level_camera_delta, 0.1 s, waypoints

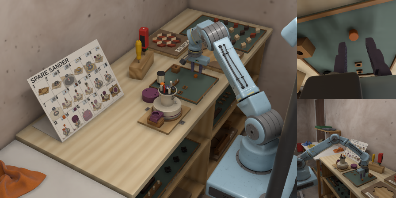R 223 1077 1708, 0 100 0, 84 0 -54, 32. Base. Camera 1948, -1 60 80, 100 1 0

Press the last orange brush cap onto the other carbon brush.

R501504501500499500500
